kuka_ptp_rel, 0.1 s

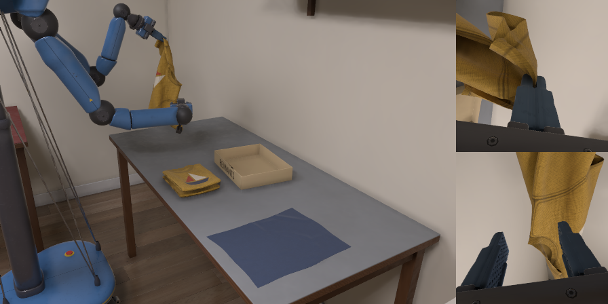R joints 10 21 68 85 -79 -90, 634 -93 1051, 35 93 -8, -94 35 0, 60. L joints -13 37 122 -9 -103 -83, 651 112 1327, 83 -5 -56, 56 2 83, 3. Torso joints 774. Base. Camera -100 -1728 1553, 48 79 -38, 86 -52 1

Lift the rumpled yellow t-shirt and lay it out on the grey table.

R: PTP_REL {A1 -0.06, A2 0.08, A3 -0.20, A4 0.01, A5 0.07, A6 -0.09}
L: PTP_REL {A1 0.01, A2 0.02, A3 -0.13, A4 0.01, A5 0.08, A6 0.01}
L: GRIP(0.0)
